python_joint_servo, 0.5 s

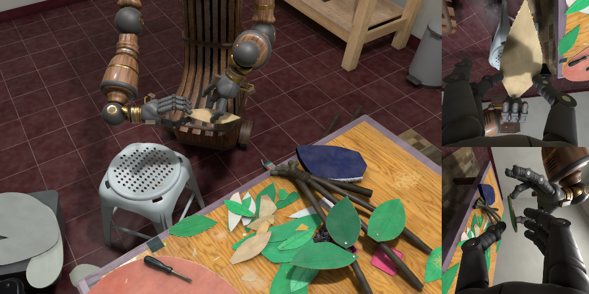R joints 37 -8 32 76 -99 -115, 537 78 271, -32 95 -6, -7 4 100, 31, tips 0 -26 145, 23 23 147, 0 23 147, -23 23 147. L joints 6 3 110 29 -103 -151, 503 157 270, 18 -41 -89, 94 33 4, 51, tips 0 40 145, 23 -78 145, 0 -29 146, -23 -78 145. Torso joints 592. Camera 1441 407 1149, -66 -16 -74, -23 97 0
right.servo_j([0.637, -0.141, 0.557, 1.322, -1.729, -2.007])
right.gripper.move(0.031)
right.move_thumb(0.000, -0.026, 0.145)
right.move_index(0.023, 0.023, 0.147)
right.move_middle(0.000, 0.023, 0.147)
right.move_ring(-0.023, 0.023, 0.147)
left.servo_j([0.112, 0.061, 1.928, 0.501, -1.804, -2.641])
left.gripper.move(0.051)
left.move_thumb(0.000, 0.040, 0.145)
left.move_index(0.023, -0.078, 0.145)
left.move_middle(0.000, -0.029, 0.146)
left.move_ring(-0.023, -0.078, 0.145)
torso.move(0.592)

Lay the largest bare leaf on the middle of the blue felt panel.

right.servo_j([0.637, -0.141, 0.558, 1.322, -1.729, -2.006])
right.gripper.move(0.012)
right.move_thumb(0.000, -0.016, 0.145)
right.move_index(0.023, 0.012, 0.147)
right.move_middle(0.000, 0.012, 0.147)
right.move_ring(-0.023, 0.012, 0.147)
left.gripper.move(0.036)
left.move_thumb(0.000, 0.035, 0.145)
left.move_middle(0.000, -0.023, 0.145)
